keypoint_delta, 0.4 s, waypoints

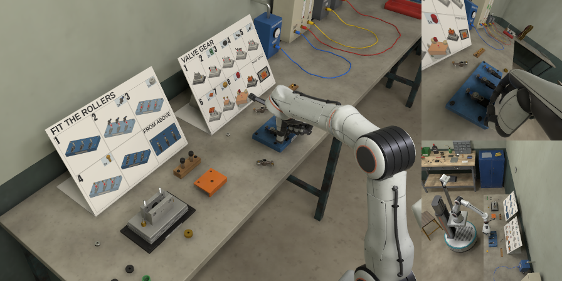R 266 1071 1213, -6 100 6, 64 0 77, 0, tips 24 51 155, 26 81 157, 10 63 96, -14 58 86, -31 57 78. Base. Camera 1099, 0 67 75, 100 0 0

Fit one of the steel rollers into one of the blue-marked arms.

R500501500496499495504499504t500496500i499505500m500499504r500500503l500500502 B500501500
